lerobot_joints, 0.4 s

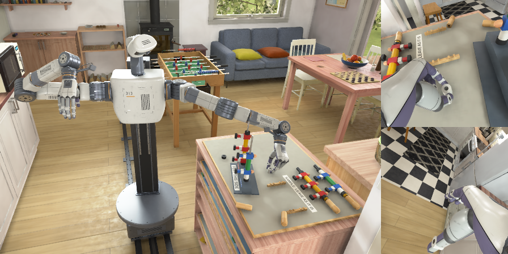R joints 116 73 -63 133 -81 104 -119, 360 -270 355, 0 0 -100, 100 0 0, 96, tips 15 -12 123, 21 106 124, 4 106 125, -13 107 122, -28 104 102. L joints 92 35 116 60 -67 -86 -80, 464 662 34, 6 -42 -90, -98 -21 4, 7, tips 15 -31 124, 15 -62 126, 7 -43 67, -10 -40 59, -21 -40 54. Torso joints 644. Base. Camera 1567 101 932, -86 11 -49, 12 99 2
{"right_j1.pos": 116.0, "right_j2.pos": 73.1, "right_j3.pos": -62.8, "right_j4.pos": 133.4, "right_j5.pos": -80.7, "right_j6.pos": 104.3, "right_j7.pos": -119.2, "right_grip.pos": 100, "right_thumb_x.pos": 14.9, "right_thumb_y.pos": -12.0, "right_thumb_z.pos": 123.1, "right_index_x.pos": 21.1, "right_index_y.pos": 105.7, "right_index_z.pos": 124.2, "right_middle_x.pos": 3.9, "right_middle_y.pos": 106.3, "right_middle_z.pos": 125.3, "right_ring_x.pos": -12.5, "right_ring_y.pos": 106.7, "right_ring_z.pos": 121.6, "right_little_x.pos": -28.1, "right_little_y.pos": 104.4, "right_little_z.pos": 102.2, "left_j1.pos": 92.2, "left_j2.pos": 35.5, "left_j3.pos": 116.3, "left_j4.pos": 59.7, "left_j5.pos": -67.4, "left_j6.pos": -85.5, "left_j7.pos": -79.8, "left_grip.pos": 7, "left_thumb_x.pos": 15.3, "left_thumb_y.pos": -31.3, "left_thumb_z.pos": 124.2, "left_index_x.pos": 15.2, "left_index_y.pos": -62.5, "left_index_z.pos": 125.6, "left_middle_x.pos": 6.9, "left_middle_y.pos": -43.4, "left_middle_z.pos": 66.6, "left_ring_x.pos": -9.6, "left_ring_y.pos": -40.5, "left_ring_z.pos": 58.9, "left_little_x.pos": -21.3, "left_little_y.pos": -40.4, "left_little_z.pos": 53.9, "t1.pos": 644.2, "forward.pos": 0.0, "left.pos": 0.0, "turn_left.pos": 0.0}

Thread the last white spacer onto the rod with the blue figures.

{"right_j1.pos": 116.2, "right_j2.pos": 72.9, "right_j3.pos": -62.7, "right_j4.pos": 133.3, "right_j5.pos": -80.5, "right_j6.pos": 104.5, "right_j7.pos": -119.1, "right_grip.pos": 100, "right_thumb_x.pos": 14.9, "right_thumb_y.pos": -12.0, "right_thumb_z.pos": 123.1, "right_index_x.pos": 21.1, "right_index_y.pos": 105.6, "right_index_z.pos": 124.3, "right_middle_x.pos": 3.9, "right_middle_y.pos": 106.3, "right_middle_z.pos": 125.3, "right_ring_x.pos": -12.6, "right_ring_y.pos": 106.7, "right_ring_z.pos": 121.6, "right_little_x.pos": -28.2, "right_little_y.pos": 104.3, "right_little_z.pos": 102.2, "left_j1.pos": 100.2, "left_j2.pos": 34.3, "left_j3.pos": 110.6, "left_j4.pos": 66.8, "left_j5.pos": -70.1, "left_j6.pos": -85.8, "left_j7.pos": -74.5, "left_grip.pos": 0, "left_thumb_x.pos": 15.3, "left_thumb_y.pos": -38.4, "left_thumb_z.pos": 122.1, "left_index_x.pos": 16.2, "left_index_y.pos": -55.6, "left_index_z.pos": 123.5, "left_middle_x.pos": 6.9, "left_middle_y.pos": -44.4, "left_middle_z.pos": 65.3, "left_ring_x.pos": -9.6, "left_ring_y.pos": -41.5, "left_ring_z.pos": 57.6, "left_little_x.pos": -20.9, "left_little_y.pos": -41.2, "left_little_z.pos": 52.3, "t1.pos": 643.1, "forward.pos": -0.1, "left.pos": 0.0, "turn_left.pos": 0.0}
